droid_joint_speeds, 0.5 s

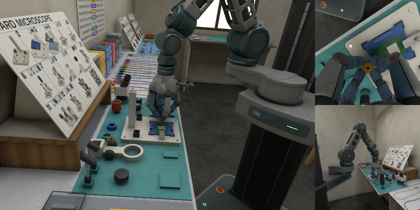R joints 95 -72 26 125 0 30 7, 337 -291 831, -1 0 -100, 87 -50 -1, 19, tips 0 -18 157, 19 0 158, 0 20 157, -19 0 157. Torso joints 592. Base. Camera 868 204 1215, -64 -63 -43, -72 69 7

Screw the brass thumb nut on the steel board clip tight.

[-0.12, 0.14, -0.06, 0.09, 0.00, -0.04, 2.01, 0.98, 0.000, 0.000, 0.000, 0.000, 0.000, 0.000, 0.000, 0.000, 0.000, 0.000, 0.000, 0.000, -0.002, 0.000, 0.000, 0.000]
